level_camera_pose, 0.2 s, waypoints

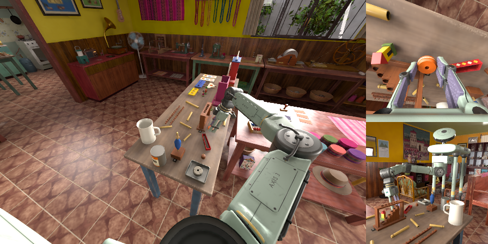R 189 533 576, -29 96 4, -13 0 -99, 45. Base. Camera 585, 0 65 76, 100 0 0
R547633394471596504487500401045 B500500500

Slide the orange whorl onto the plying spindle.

R546622391471596503491500400036
